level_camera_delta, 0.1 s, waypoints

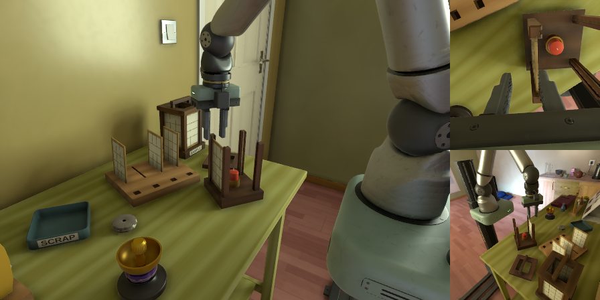R -16 250 675, 0 100 0, 90 0 43, 32. Base. Camera 442, 2 40 92, 100 -4 0

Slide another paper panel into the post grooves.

R427499511500491500500 B500499500
